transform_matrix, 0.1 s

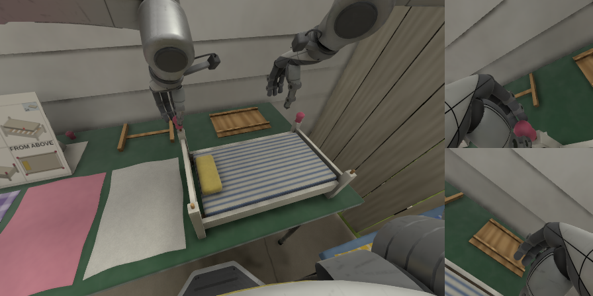R 511 -266 282, 0 0 -100, 100 7 0, 59, tips 12 13 134, 25 89 136, 7 89 136, -11 89 131. L 535 32 238, -4 1 -100, -93 -37 3, 19, tips 15 -30 134, 25 -66 135, 7 -66 135, -11 -61 131. Base. Head -12 46. Camera 133 -18 508, 68 -14 -72, -21 -98 0
right matrix: -0.071 0.997 -0.001 0.511 0.997 0.071 0.002 -0.266 0.002 -0.001 -1.000 0.282; gripper: 0.059; thumb: 0.012 0.013 0.134; index: 0.025 0.089 0.136; middle: 0.007 0.089 0.136; ring: -0.011 0.089 0.131
left matrix: 0.370 -0.928 -0.040 0.535 -0.929 -0.371 0.008 0.032 -0.022 0.035 -0.999 0.238; gripper: 0.019; thumb: 0.015 -0.030 0.134; index: 0.025 -0.066 0.135; middle: 0.007 -0.066 0.135; ring: -0.011 -0.061 0.131
base: 0.000 0.000 0.000
head: -0.208 0.802

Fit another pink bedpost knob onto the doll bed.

right thumb: 0.013 0.013 0.134
left matrix: 0.370 -0.928 -0.041 0.534 -0.929 -0.370 0.008 0.032 -0.022 0.035 -0.999 0.235; gripper: 0.005; thumb: 0.011 -0.058 0.124; index: 0.022 -0.049 0.128; middle: 0.006 -0.055 0.131
head: -0.207 0.802
